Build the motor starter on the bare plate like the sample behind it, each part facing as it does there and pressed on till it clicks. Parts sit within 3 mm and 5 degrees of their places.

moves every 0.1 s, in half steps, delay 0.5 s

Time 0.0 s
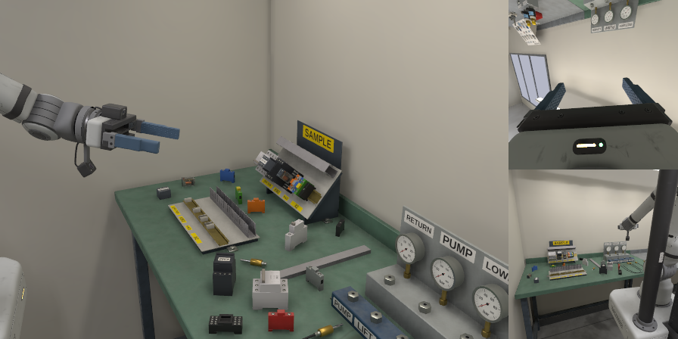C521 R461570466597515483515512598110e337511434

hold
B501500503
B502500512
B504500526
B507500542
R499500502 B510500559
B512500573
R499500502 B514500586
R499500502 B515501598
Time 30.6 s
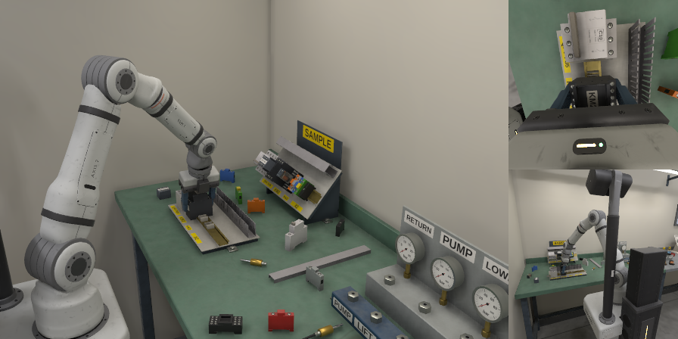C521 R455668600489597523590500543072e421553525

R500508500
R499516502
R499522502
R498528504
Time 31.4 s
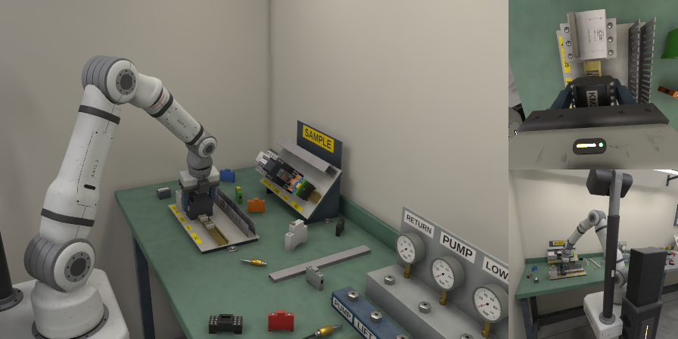C521 R455668600489597523590500543072e421553525

R501498498
R501492498
hold
hold
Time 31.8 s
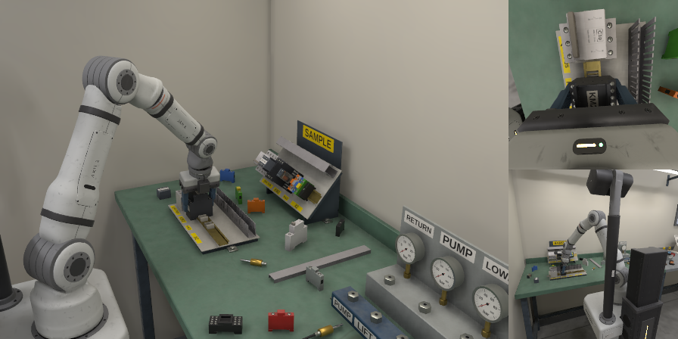C521 R455668600488597523590501543072e421554526

R501494498501500498510
R501492498501500498508
hold
hold
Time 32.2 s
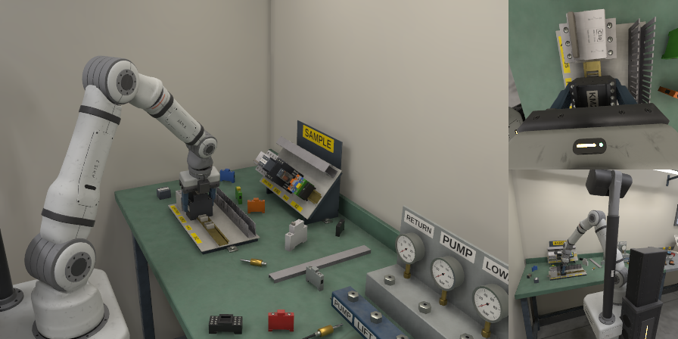C521 R455668600488597523590501543072e421553525

R499498497
R502488496
R504466491
R508432484
R515408474499502502500
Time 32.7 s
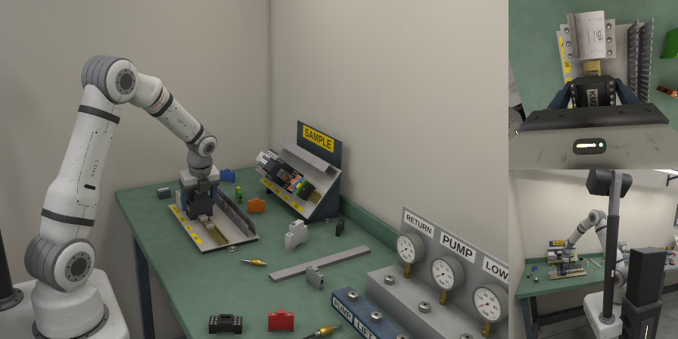C521 R455667599489597524590500543080e420553524

R534410452498510499500
R554428433498522495476
R566456412496536489500
R569474400499546484500
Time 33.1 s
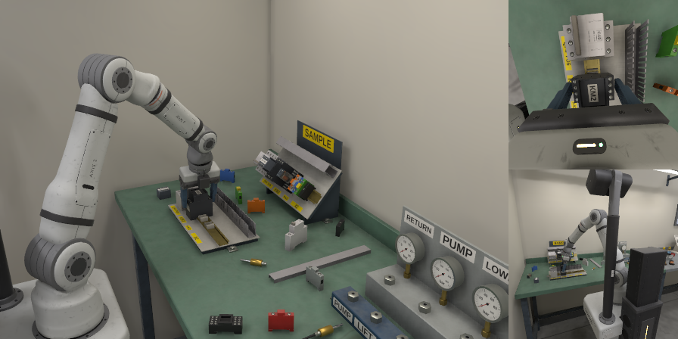C521 R456660598489597524590500543080e418551520

R568488393502552481500
R564494389502556481500
R556498382504560482500
R550500380508562484500
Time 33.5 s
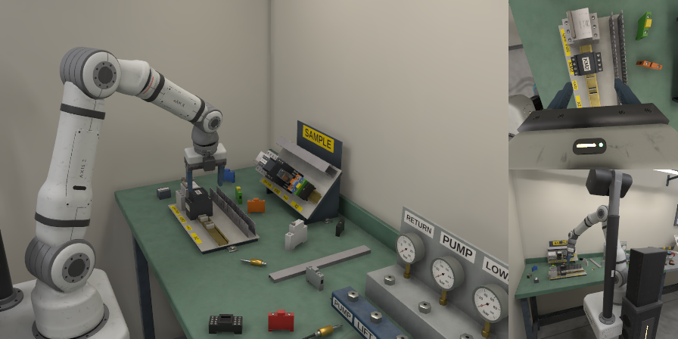C521 R466645585496597524596497529076e413546508

R540502377510564489500
R534504377510564494500
R526508375509564500500
R517510371508564506500
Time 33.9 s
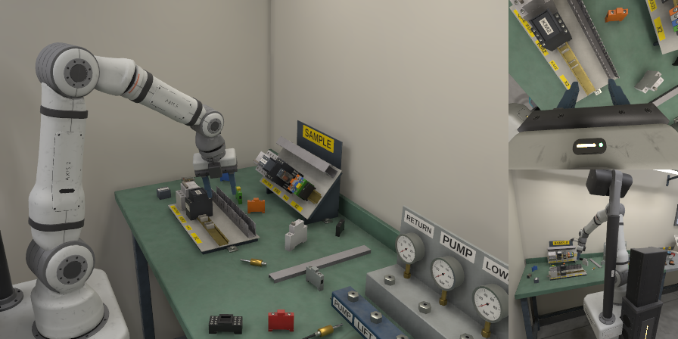C521 R479643562518596523598484489056e406542495

R508512371506564510500
R502514370506564512500
R494516371505562513500
R487518372506562512500
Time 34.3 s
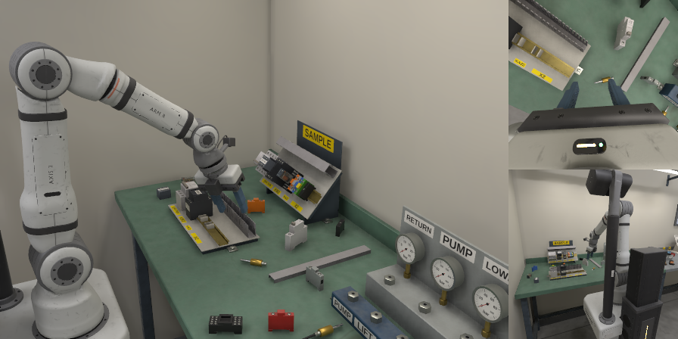C521 R486643536532593518582482446056e397541487

R480524373505558509500
R477528376504554506500
R473534383505550504500
R473542394504544500500
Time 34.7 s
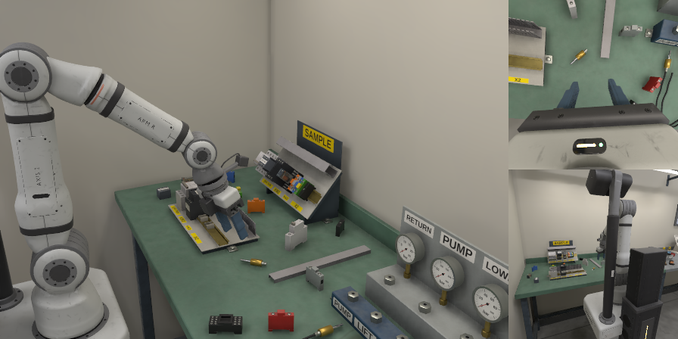C521 R487646509530595509551492415056e392541485

R478550415504534497500
R487552439504526497500
R497546463
R501534483
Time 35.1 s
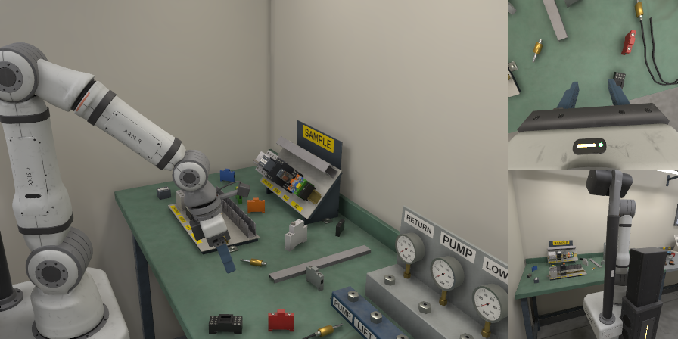C521 R482651484528596502515498401056e389541485

R503518495
R501508498
R500502500
hold
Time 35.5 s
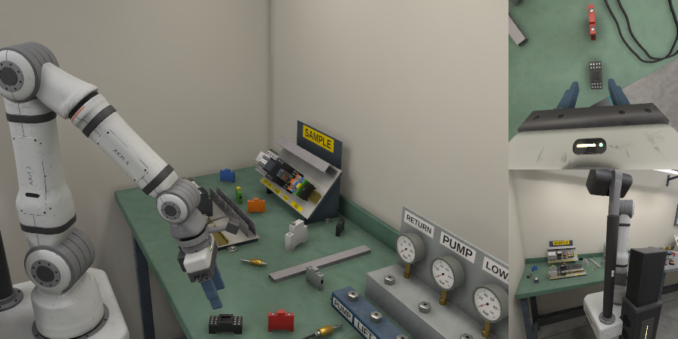C521 R479661470530596500496501400056e395541485

hold
R504510502500502500500
R507520503
R512532503
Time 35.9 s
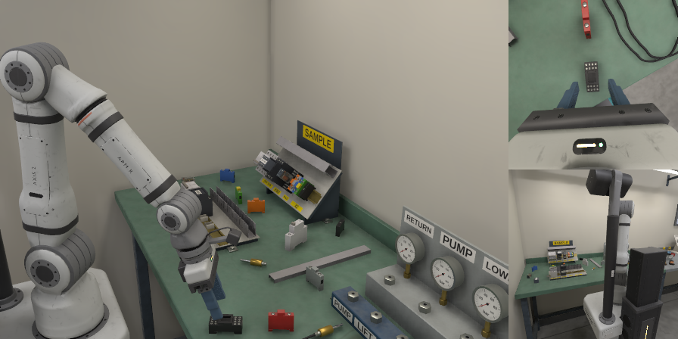C521 R480663470530596499496500400056e398541484

R513538502
R511534501
R509526500500500500461
R504516500
R503508499
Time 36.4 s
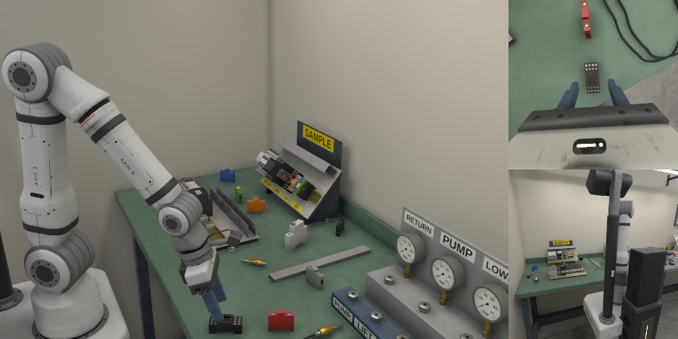C521 R481666470529596499495500400056e402542483

hold
R500500500
hold
hold
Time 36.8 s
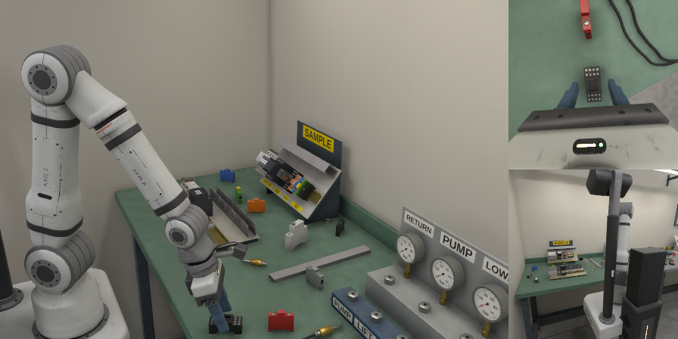C521 R483673470529596499496500400056e410543482

R501480503
R504456511
R512432536498496499500
R519420562498492499500
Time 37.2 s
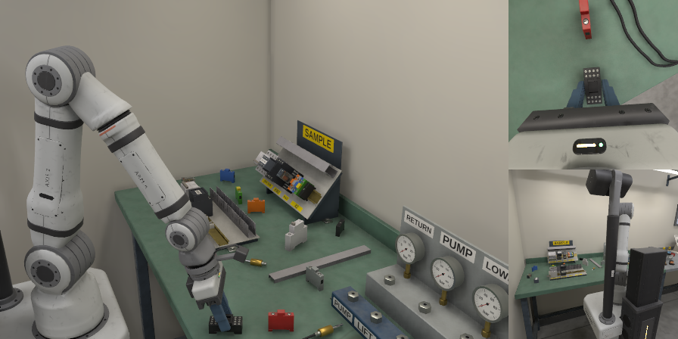C521 R483673470530596499495500400029e411543482

R526424590500488500500
R527436608501486498500
R523454619504486495500
R518464626508484493500
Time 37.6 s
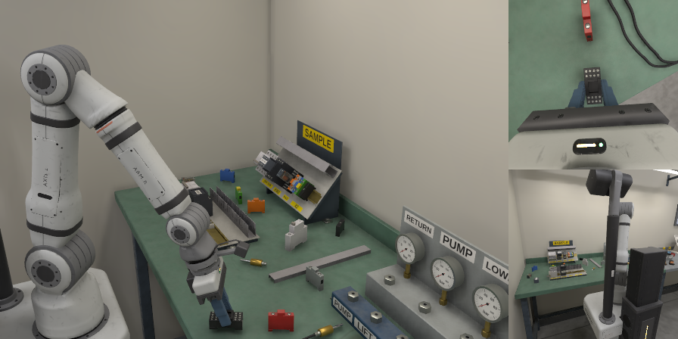C521 R483668472529596499496500400029e403542484

R512472629512482494500
R506478633513482495500
R497484633512482497500
R488488634509482500500
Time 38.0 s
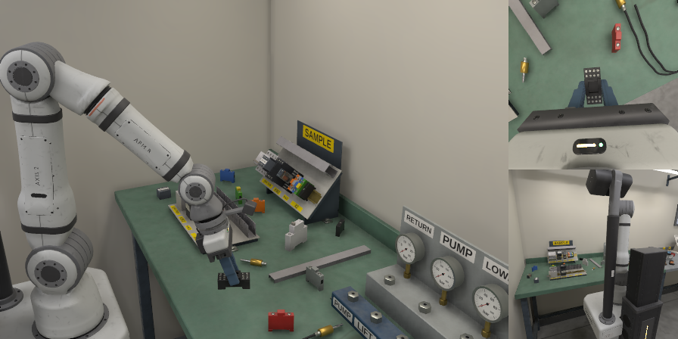C521 R489653491530595500504499400029e396541485

R478492631507482503500
R472496630504482506500
R463500626500482509500
R455504623495482511500
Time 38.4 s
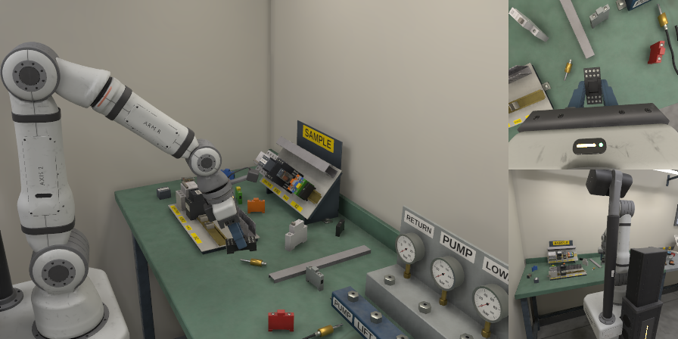C521 R491647518534594510516505401029e397541486

R448510619490484513500
R444516615488486512500
R438524608488488512500
R438530599489490510500
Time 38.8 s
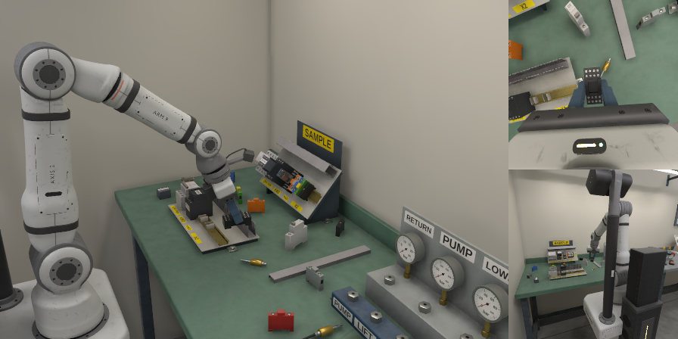C521 R486645544530594516527508404029e403542491

R445540580492492507500
R457548559496492505500
R475542535498496504500
R488532516
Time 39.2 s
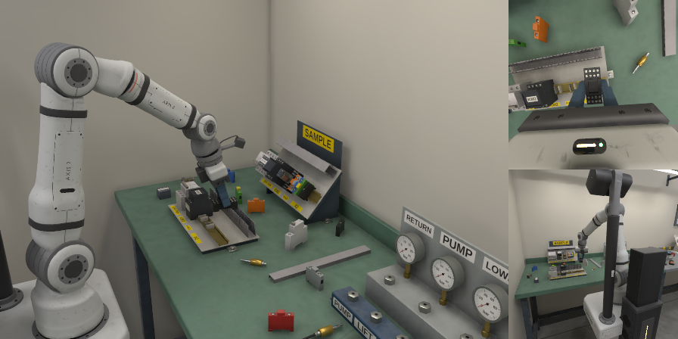C521 R475648569521597511537503407029e409544503

R496520505
hold
R500502500
hold
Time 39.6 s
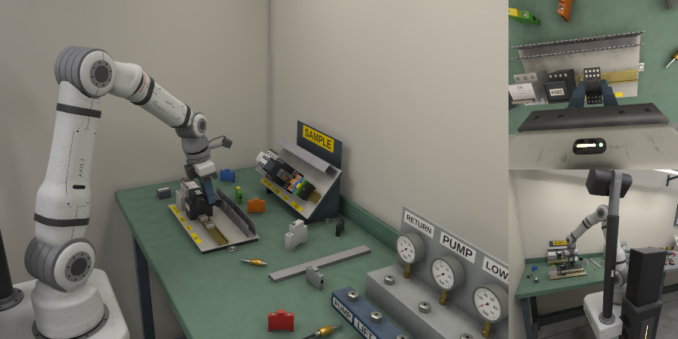C521 R465656584516598507542499409029e413547515

hold
hold
R500508500500498500500
R502520501
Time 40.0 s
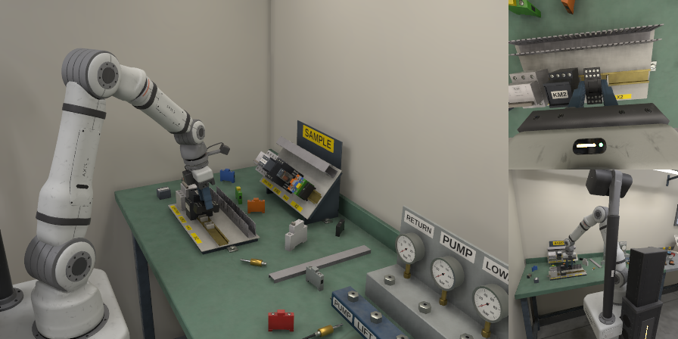C521 R464660585516599507542499409029e414548516

R502528501
R500530500
R498528499
R500522500
R498514499
R496508498
